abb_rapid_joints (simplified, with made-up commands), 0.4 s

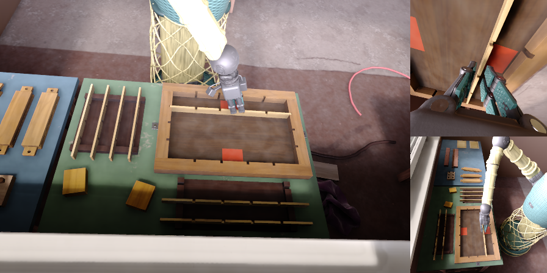R joints 130 11 33 116 134 17 158, 646 47 64, 8 35 -93, -98 21 0, 20. Torso joints 651. Camera 1185 -270 836, -48 19 -86, 21 97 10
MoveAbsJ [130.4,11.3,32.5,116.1,134.1,17.2,158.0], v10, fine, tool0;
g_MoveTo 20.4;
Set_torso [651.0];

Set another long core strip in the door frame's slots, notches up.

MoveAbsJ [128.2,15.5,35.7,110.2,135.1,24.8,153.5], v150, fine, tool0;
g_MoveTo 23.4;
